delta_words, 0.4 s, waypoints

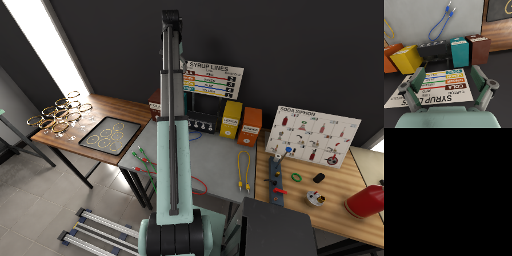R -86 391 832, 2 100 4, -91 0 42, 96. Base. Head -73 45. Camera 857, 0 70 71, 100 0 0

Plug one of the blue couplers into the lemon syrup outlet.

R left 16 down 140 near 36 tipnear 11 cw 14 tipleft 7 B500500500
